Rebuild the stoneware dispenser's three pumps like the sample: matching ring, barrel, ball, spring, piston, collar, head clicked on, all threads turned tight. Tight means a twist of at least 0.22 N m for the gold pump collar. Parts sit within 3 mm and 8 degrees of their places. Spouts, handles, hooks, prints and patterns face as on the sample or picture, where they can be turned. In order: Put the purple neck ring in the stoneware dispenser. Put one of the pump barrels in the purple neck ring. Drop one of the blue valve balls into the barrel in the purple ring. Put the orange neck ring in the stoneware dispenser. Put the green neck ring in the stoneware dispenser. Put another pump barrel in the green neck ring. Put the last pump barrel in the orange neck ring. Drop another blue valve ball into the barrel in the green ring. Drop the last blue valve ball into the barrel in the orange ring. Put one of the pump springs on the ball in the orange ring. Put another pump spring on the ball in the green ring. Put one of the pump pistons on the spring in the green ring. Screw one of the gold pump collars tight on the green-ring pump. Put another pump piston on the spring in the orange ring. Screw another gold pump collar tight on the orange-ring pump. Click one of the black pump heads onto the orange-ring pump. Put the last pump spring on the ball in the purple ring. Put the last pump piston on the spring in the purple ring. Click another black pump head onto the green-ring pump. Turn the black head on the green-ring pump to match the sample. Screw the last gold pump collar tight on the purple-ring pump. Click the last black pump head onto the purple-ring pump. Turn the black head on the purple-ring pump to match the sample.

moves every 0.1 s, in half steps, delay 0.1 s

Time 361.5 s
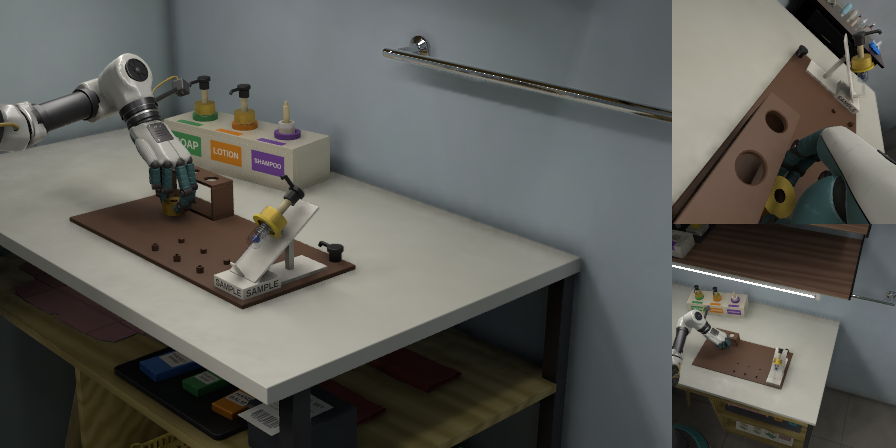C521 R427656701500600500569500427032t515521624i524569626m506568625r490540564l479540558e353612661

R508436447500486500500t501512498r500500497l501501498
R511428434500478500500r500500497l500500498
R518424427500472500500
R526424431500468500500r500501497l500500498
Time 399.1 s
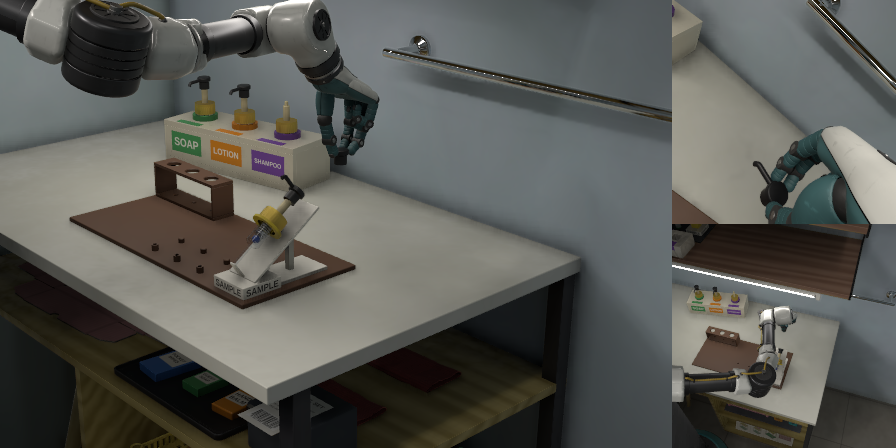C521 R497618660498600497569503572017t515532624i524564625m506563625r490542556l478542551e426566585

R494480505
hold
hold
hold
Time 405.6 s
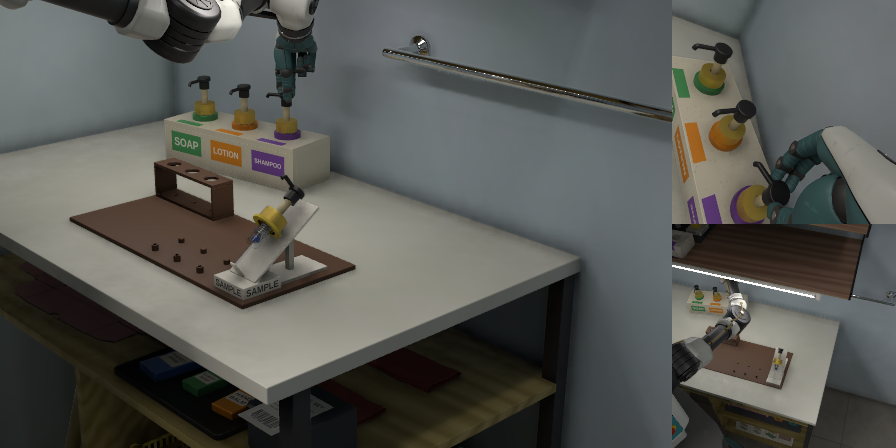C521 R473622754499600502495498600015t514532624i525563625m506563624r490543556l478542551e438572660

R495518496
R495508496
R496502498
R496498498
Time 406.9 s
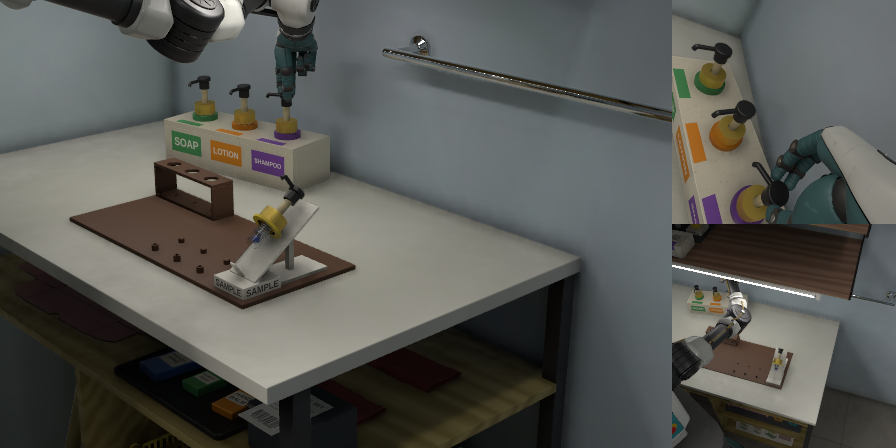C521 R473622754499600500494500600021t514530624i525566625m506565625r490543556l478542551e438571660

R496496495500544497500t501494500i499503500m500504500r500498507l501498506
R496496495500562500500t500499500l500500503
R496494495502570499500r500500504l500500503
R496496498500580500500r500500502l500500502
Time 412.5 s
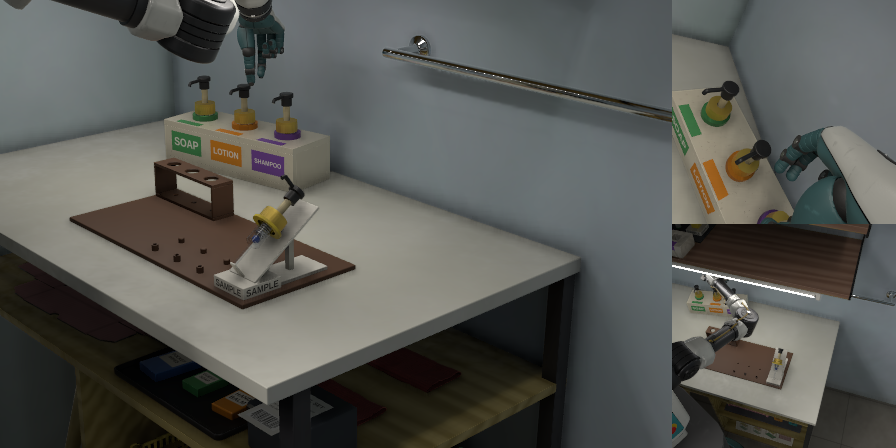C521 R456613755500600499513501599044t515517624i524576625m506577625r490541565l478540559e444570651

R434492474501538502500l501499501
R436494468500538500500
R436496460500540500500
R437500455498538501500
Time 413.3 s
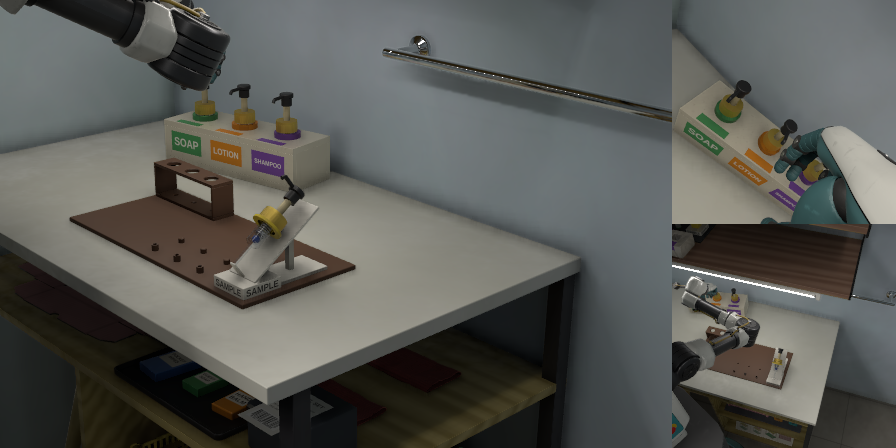C521 R432613742500600500559500581044t515517624i524576625m506577625r490540566l479539560e442579645

R494516495
hold
hold
hold
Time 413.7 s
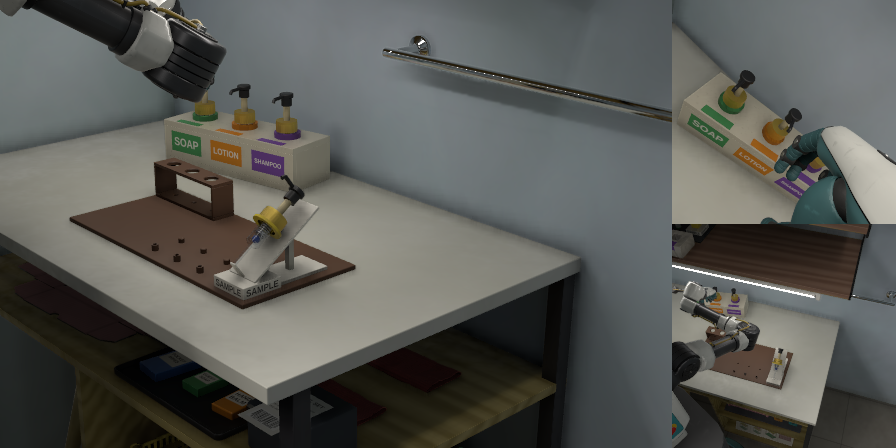C521 R430616740500600500561500579044t515517624i524576625m506577625r490540566l479539560e440583644

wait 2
R498496501
R497496502
R497498502
hold
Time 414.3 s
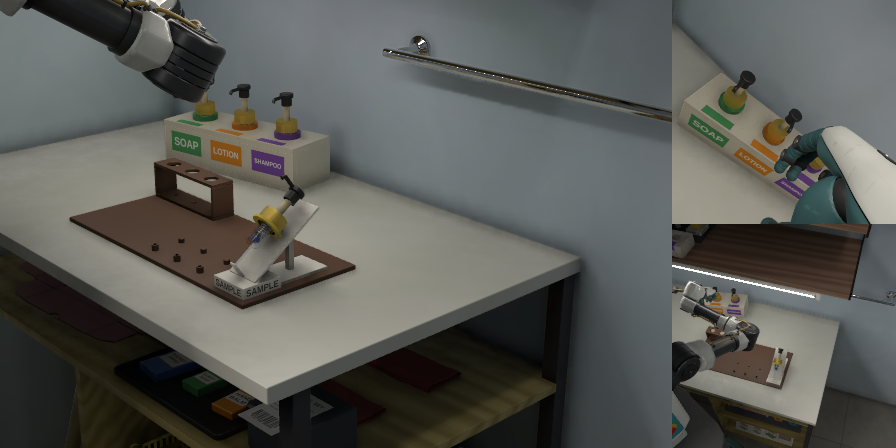C521 R430616740500600500561500579044t515517624i524576625m506577625r490540566l479539560e440583644

hold
hold
hold
hold
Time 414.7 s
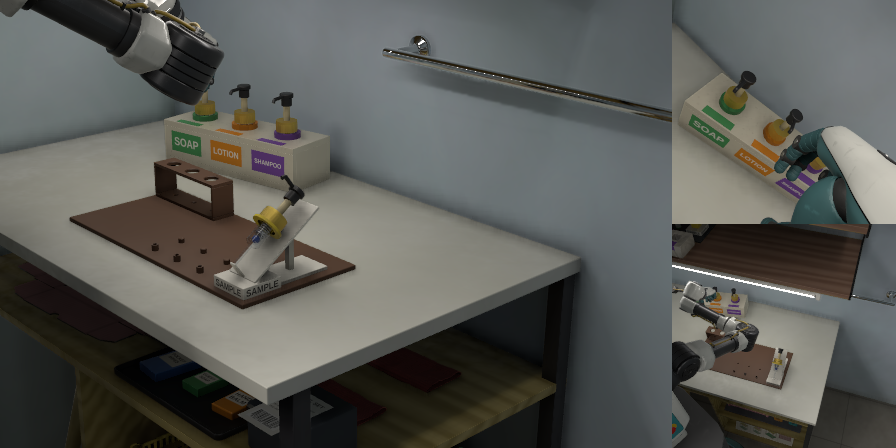C521 R430616740500600500561500579044t515517624i524576625m506577625r490540566l479539560e440584644

hold
hold
hold
hold
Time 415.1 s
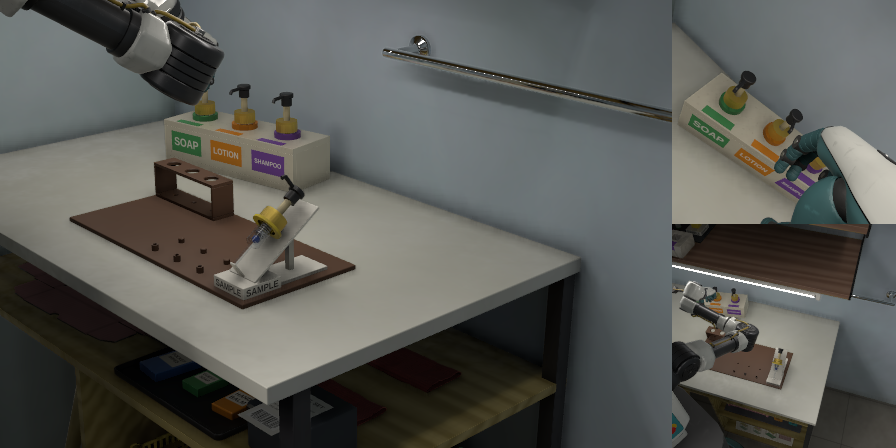C521 R430616740500600500561500579044t515517624i524576625m506577625r490540566l479539560e440584644

done
